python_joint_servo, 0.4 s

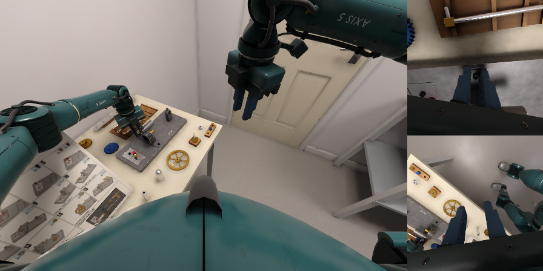R joints 101 33 -83 109 -76 99 -40, 395 -93 343, -1 1 -100, -88 -47 1, 28. L joints 72 28 -95 39 -85 72 52, 585 307 41, -6 -6 -100, 67 -75 1, 14. Torso joints 489. Base. Head 0 50. Camera 106 0 592, 64 0 -77, 0 -100 0
right.servo_j([1.759, 0.568, -1.440, 1.901, -1.332, 1.733, -0.696])
right.gripper.move(0.028)
left.servo_j([1.258, 0.488, -1.665, 0.680, -1.485, 1.249, 0.906])
left.gripper.move(0.014)
torso.move(0.489)
base.move(0.000, 0.000, 0.000)
head.move(0.001, 0.874)

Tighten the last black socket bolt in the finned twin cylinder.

left.servo_j([1.255, 0.587, -1.669, 0.846, -1.506, 1.162, 1.933])
